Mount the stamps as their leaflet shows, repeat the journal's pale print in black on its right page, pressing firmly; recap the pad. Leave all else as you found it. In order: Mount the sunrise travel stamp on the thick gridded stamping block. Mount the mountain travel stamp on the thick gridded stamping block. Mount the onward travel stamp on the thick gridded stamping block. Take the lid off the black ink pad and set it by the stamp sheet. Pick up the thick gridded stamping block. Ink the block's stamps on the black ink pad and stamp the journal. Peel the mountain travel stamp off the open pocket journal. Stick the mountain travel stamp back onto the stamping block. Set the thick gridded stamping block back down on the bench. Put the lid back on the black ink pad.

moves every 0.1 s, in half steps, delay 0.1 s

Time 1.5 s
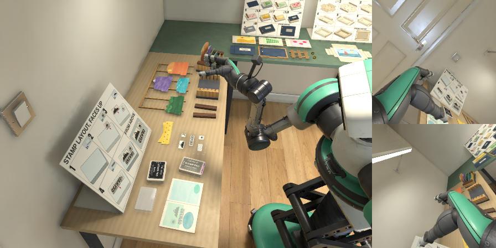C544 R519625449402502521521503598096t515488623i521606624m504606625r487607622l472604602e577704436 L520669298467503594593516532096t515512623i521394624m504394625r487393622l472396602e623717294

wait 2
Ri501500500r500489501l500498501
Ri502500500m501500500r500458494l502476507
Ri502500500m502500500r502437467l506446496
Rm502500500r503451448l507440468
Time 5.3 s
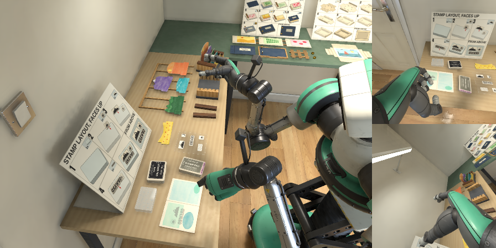C544 R519625449402502521521503598096t515488623i523606624m506606625r490540566l479539560e578704436 L524670360506583556594477524018t517476606i517430607m506456574r490460566l479461559e581683287

L494584582461498494500e464478567
L495590575461498499500e467466555
L497596572461498503500e468450549
L495590566463498509500e470444554
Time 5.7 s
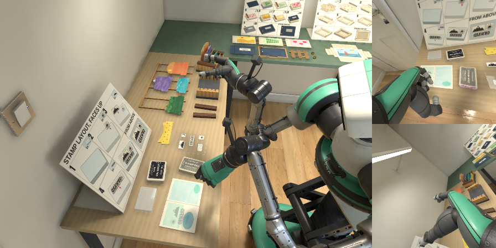C544 R519626449402502521521503598096t515488623i523606624m506606625r490540566l479539560e577704436 L523691377508596527593483532020t516477606i517429607m506456574r490460566l479461559e573676299

L497584563464496510500e477464571
L497568552471496510500
L499548539480496508500
L499526521488498506500
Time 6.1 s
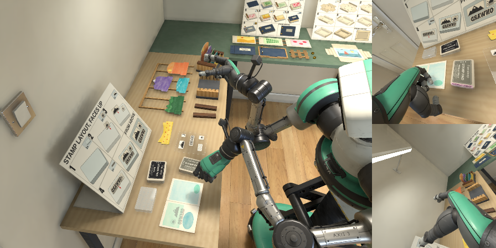C544 R519626449402502521521503598096t515488623i523606624m506606625r490540566l479539560e577704436 L522707387502600503593497537020t516477606i517429607m506456574r490460566l479461559e568669312

L502510510
L501502503
hold
hold
B502501496
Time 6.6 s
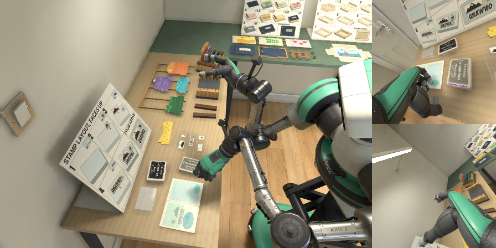C544 R519625448402502521521503598096t515488623i523606624m506606625r490540566l479539560e577704436 L521709389500600500593500538020t516477606i517429607m506456574r490460566l479461559e568669317

B505502485
B511504470
B516506456
R497500501 B522508444
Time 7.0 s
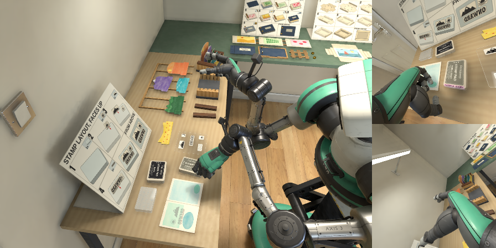C544 R520625451403502523523503597096t515488623i523606624m506606625r490540566l479539560e578704438 L521709392500600500594500535020t516477606i517429607m506456574r490460566l479461559e564669319

B525509434
B528510426
B529510422
B529510422
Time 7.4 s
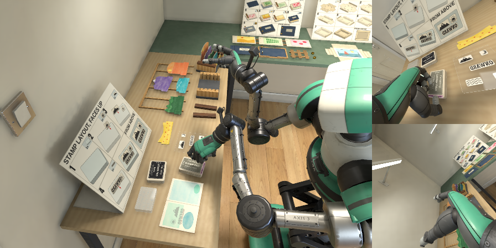C544 R527625470409502541541503591096t515488623i523606624m506606625r490540566l479539560e581704445 L516709412500600500599500517020t516477606i517429607m506456574r490460566l479461559e546669331

B528509426
B526509432
B522508441
B517507453
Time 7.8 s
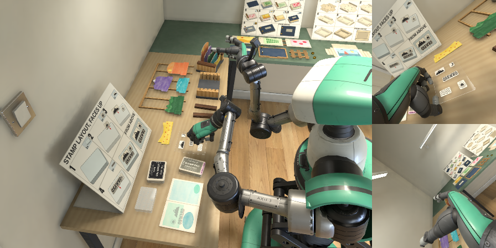C544 R539625490420502559559503580096t515488623i523606624m506606625r490540566l479539560e586704454 L516709435500600500600500496020t516477606i517429607m506456574r490460566l479461559e529669350

B512504468
B506502483
hold
hold
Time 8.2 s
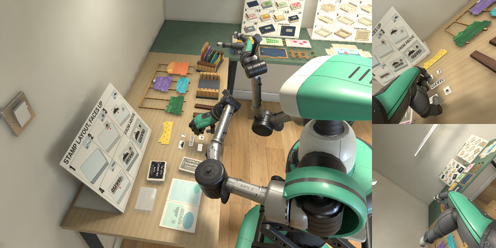C544 R545625498426502567567503574096t515488623i523606624m506606625r490540566l479539560e590704457 L518709445500600500599500486020t516477606i517429607m506456574r490460566l479461559e522669360

hold
hold
hold
hold
